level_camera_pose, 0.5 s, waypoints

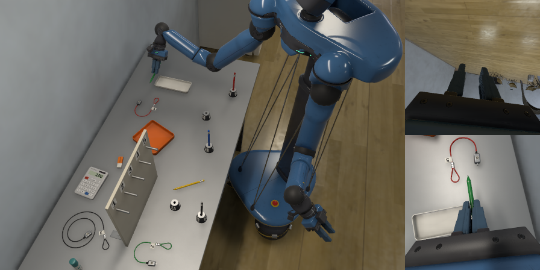R -287 1365 1457, -23 87 -44, -94 -8 33, 8. L 463 1380 538, 65 61 -46, 54 6 84, 30. Base. Camera 1476, -2 80 60, 100 2 0
R428841614477587456406492533008 L616845385565561454554506584030 B500500500

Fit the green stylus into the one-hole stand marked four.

R429836568475590463403474503000 L616845384
